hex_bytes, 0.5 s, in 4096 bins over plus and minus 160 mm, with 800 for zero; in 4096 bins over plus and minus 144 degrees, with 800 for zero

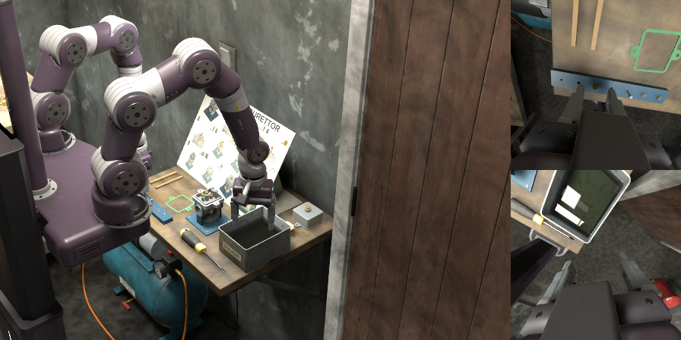R -2 1071 1380, 1 100 0, 99 -1 -10, 79. L -350 1202 1734, 0 100 0, 63 0 -78, 40. Base. Camera 1255, 0 55 83, 100 0 0

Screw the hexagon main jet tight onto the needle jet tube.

80080080080080080027880F7F1958800800800C86800800800
